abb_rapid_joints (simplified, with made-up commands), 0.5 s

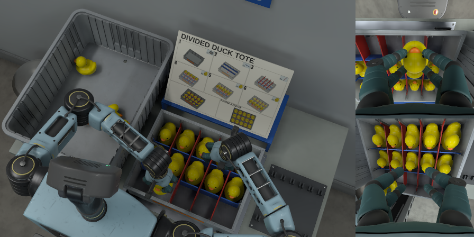R joints 72 74 -70 127 -88 80 -40, 401 -219 252, 10 24 -96, 5 -97 -24, 37, tips 19 -27 131, 19 26 131, -19 26 131, -19 -26 131. L joints 76 5 -94 112 75 -91 18, 273 -69 168, 0 0 -100, 0 100 0, 26, tips 19 21 130, 19 -21 131, -19 -22 130, -19 21 131. Torso joints 680. Base. Camera -112 -323 1699, 37 18 -91, 40 -92 -1
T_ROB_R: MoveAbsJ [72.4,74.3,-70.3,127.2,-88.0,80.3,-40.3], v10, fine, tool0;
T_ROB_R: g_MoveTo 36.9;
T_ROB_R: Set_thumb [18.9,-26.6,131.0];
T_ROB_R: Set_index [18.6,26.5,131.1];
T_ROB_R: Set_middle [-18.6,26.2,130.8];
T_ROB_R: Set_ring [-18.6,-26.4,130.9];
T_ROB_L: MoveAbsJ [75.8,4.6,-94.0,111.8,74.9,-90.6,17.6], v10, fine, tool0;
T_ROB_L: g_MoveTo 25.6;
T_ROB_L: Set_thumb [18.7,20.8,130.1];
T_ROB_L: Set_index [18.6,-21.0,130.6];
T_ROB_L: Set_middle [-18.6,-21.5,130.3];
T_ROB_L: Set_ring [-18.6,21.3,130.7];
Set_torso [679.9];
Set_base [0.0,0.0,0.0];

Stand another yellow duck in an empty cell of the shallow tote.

T_ROB_R: g_MoveTo 36.8;
T_ROB_R: Set_thumb [18.6,-25.9,130.9];
T_ROB_R: Set_index [18.6,26.6,131.0];
T_ROB_R: Set_middle [-18.6,26.0,130.8];
T_ROB_R: Set_ring [-18.6,-26.1,130.9];
T_ROB_L: MoveAbsJ [72.2,5.0,-99.3,110.0,68.9,-86.2,17.1], v80, fine, tool0;
T_ROB_L: g_MoveTo 11.1;
T_ROB_L: Set_thumb [18.3,11.2,127.1];
T_ROB_L: Set_index [19.6,-4.0,124.6];
T_ROB_L: Set_middle [-17.6,-4.5,124.3];
T_ROB_L: Set_ring [-17.6,2.3,123.7];
Set_base [0.2,0.1,0.0];
